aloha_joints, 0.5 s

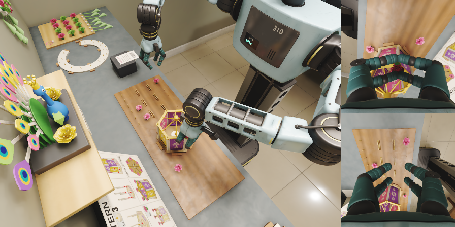R joints 106 70 -106 116 -86 86 46, 422 -286 210, 0 0 -100, -100 1 0, 25, tips 19 -20 131, 19 21 131, -19 21 131, -19 -21 131. L joints 89 31 -98 95 -92 81 84, 478 91 147, 1 -1 -100, 94 34 0, 0, tips 19 6 109, 19 -7 109, -19 -6 105, -19 6 106. Torso joints 733. Base. Camera 709 322 789, -30 -47 -83, -85 53 0
[1.547, 0.538, -1.705, 1.651, -1.604, 1.411, 1.463, 0.00, 0.019, 0.006, 0.109, 0.019, -0.007, 0.109, -0.019, -0.006, 0.105, -0.019, 0.006, 0.106, 1.848, 1.213, -1.851, 2.028, -1.497, 1.509, 0.806, 0.23, 0.019, -0.020, 0.131, 0.019, 0.021, 0.131, -0.019, 0.021, 0.131, -0.019, -0.021, 0.131, 0.733, 0.000, 0.000, 0.000]

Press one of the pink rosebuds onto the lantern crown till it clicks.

[1.572, 0.531, -1.691, 1.656, -1.579, 1.454, 1.470, 0.00, 0.019, 0.004, 0.108, 0.019, -0.005, 0.108, -0.019, -0.005, 0.108, -0.019, 0.005, 0.108, 1.852, 1.218, -1.849, 2.035, -1.496, 1.512, 0.809, 0.23, 0.019, -0.020, 0.131, 0.019, 0.021, 0.131, -0.019, 0.021, 0.132, -0.019, -0.022, 0.132, 0.732, 0.000, 0.000, 0.000]
